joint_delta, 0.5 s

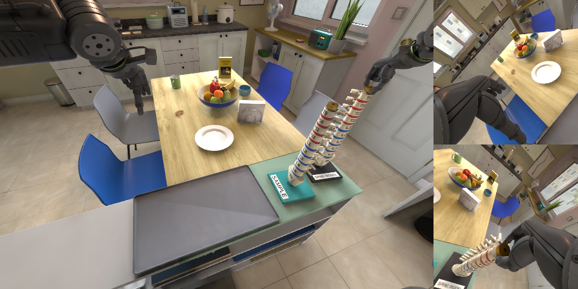R joints 114 67 -97 57 90 -70 1, 577 -567 410, 0 1 -100, 98 -19 0, 12, tips 12 22 105, 13 57 105, 6 38 58, -9 35 52, -18 34 48. L joints 132 35 -115 101 90 -67 65, 556 119 435, 0 0 -100, -100 0 0, 81, tips 13 10 103, 18 -89 104, 3 -90 105, -11 -90 102, -24 -88 86. Torso joints 738. Base. Head -8 44. Camera 136 -14 662, 71 -10 -70, -14 -99 0

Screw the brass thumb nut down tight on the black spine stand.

R500499500499500499500502t487500500i512500500m500500500r500500500l500500500 B500500500 E500500
